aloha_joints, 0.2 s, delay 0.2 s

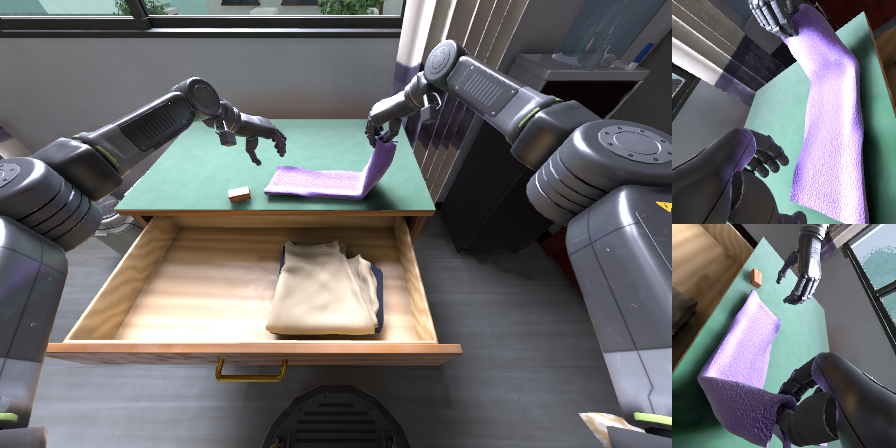R joints 109 17 -94 37 121 -63 -63, 734 -122 308, 24 -6 -97, 28 96 1, 1, tips 17 43 123, 19 61 126, 5 58 125, -13 52 122, -27 55 109. L joints 103 30 -90 50 111 -52 -47, 736 191 266, 22 2 -98, -54 84 -10, 54, tips 15 -12 124, 21 -82 125, 4 -82 125, -13 -82 121, -27 -84 109. Torso joints 170. Base. Head 0 39. Camera 172 0 632, 65 0 -76, 0 -100 0
[1.797, 0.522, -1.570, 0.880, 1.944, -0.916, -0.818, 0.57, 0.015, -0.012, 0.124, 0.021, -0.082, 0.125, 0.004, -0.082, 0.125, -0.013, -0.082, 0.121, -0.027, -0.084, 0.109, 1.900, 0.296, -1.643, 0.645, 2.110, -1.103, -1.105, 0.01, 0.017, 0.043, 0.123, 0.019, 0.061, 0.126, 0.005, 0.058, 0.125, -0.013, 0.052, 0.122, -0.027, 0.055, 0.109, 0.170, 0.000, 0.000, 0.000, 0.000, 0.680]

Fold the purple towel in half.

[1.797, 0.522, -1.570, 0.880, 1.944, -0.916, -0.818, 0.56, 0.015, -0.012, 0.124, 0.021, -0.081, 0.125, 0.004, -0.081, 0.125, -0.013, -0.082, 0.121, -0.027, -0.084, 0.109, 1.937, 0.201, -1.632, 0.564, 2.090, -1.141, -1.067, 0.00, 0.022, 0.079, 0.100, 0.020, 0.035, 0.114, 0.005, 0.045, 0.119, -0.013, 0.053, 0.122, -0.027, 0.056, 0.109, 0.170, 0.000, 0.000, 0.000, 0.001, 0.680]
